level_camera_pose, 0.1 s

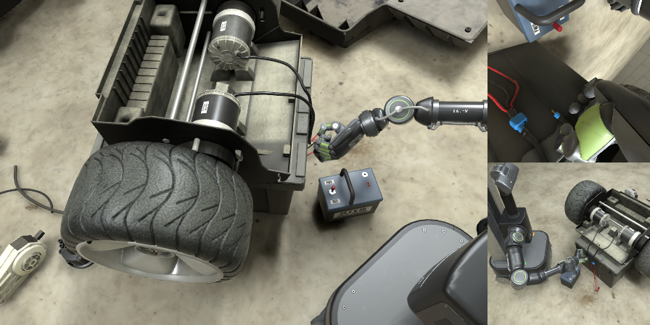R 98 852 514, -84 27 47, -35 40 -85, 12, tips 19 32 97, 20 70 98, 7 50 71, -12 46 64, -25 43 58. Camera 1119, -9 88 47, 99 10 0
R525713379416527547465540415012t500500500i500500500m500500500r500500500l500500500

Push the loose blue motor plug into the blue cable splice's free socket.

R524713379416526547465538415012r500500499l500501499
